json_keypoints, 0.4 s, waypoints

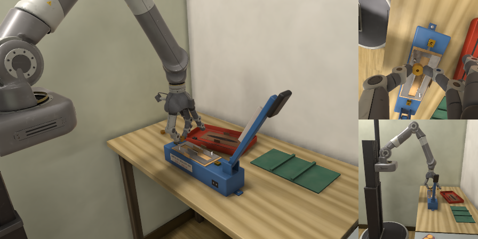R 536 -62 131, 0 0 -100, 99 17 0, 20, tips 0 -24 175, 30 99 175, 0 19 177, -30 103 173. Base. Camera -112 -789 593, 61 69 -38, 72 -68 -8
{"arm": {"points": [536.1, -62.6, 251.0, 516.8, -65.5, 131.0, 555.8, -59.0, 131.0], "thumb": [0.0, -23.9, 175.3], "index": [30.3, 99.1, 174.9], "middle": [0.0, 18.9, 177.3], "ring": [-30.3, 103.0, 173.4]}, "base": [0.0, 0.0, 0.000]}

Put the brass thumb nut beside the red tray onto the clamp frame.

{"arm": {"points": [527.4, -59.6, 236.2, 515.8, -62.6, 116.2, 539.6, -56.3, 116.3], "thumb": [0.0, -12.8, 171.7], "index": [30.3, 98.7, 175.1], "middle": [0.0, 3.2, 170.8], "ring": [-30.3, 108.9, 169.1]}}
